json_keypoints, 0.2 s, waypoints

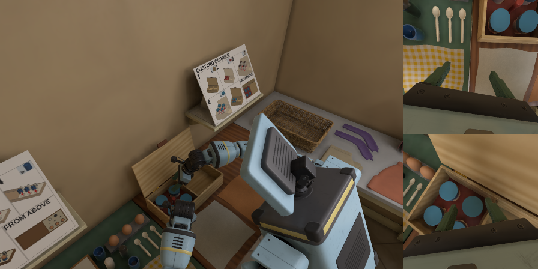R 664 142 116, 40 38 -83, 69 -72 0, 65. L 446 316 149, 21 -4 -98, -18 -98 0, 91. Base. Camera 15 663 1141, 51 -57 -65, -75 -67 0
{"right": {"points": [615.4, 95.8, 215.4, 634.4, 172.5, 115.6, 693.1, 111.5, 115.8]}, "left": {"points": [420.0, 320.5, 266.3, 436.0, 261.2, 149.3, 455.4, 370.0, 149.0]}, "base": [0.0, 0.0, 0.000]}

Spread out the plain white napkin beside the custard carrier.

{"right": {"points": [575.5, 72.2, 247.3, 597.6, 133.6, 139.8, 640.6, 71.4, 139.7]}, "left": {"points": [419.4, 320.5, 265.8, 435.6, 261.1, 149.0, 455.1, 369.9, 148.6]}, "base": [0.0, 0.4, 0.000]}
